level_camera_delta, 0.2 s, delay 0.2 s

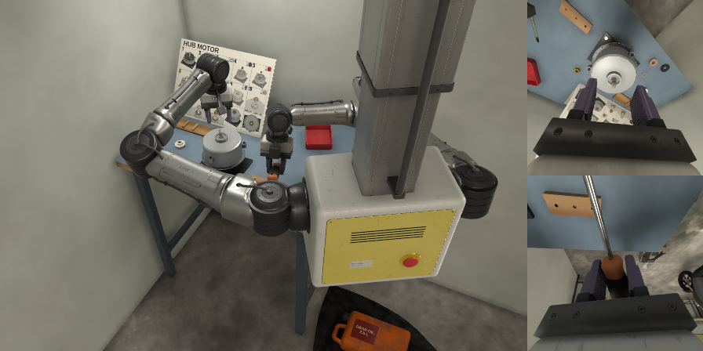R -1 993 1061, -6 97 -25, 98 1 -20, 31. L -175 857 1161, 0 100 1, -100 0 -6, 52. Base. Camera 1922, -3 69 72, 100 4 0

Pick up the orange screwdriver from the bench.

R522462529452577530494 L595472485500498500500 B500500500
